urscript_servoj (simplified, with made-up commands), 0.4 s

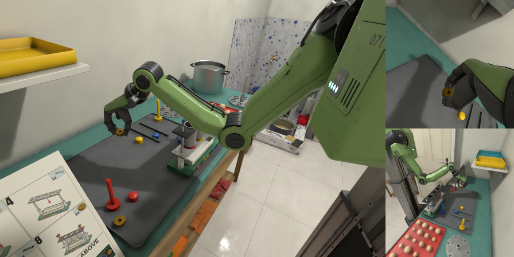R joints 25 5 98 -85 7, 600 -198 160, 0 -1 -100, 99 -13 0, 22, tips 15 28 124, 24 64 125, 6 65 125, -10 43 56. Torso joints 800. Base. Camera 297 305 545, 11 -83 -55, -98 -18 7
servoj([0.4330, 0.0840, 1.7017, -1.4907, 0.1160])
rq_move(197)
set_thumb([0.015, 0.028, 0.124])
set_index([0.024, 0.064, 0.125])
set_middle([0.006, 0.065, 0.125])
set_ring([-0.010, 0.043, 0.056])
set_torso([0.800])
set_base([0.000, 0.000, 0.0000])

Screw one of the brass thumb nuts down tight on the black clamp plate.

servoj([0.4412, 0.0823, 1.6861, -1.4876, 0.1144])
rq_move(236)
set_thumb([0.016, 0.043, 0.119])
set_index([0.023, 0.056, 0.123])
set_middle([0.006, 0.057, 0.122])
set_base([-0.042, 0.003, -0.1321])
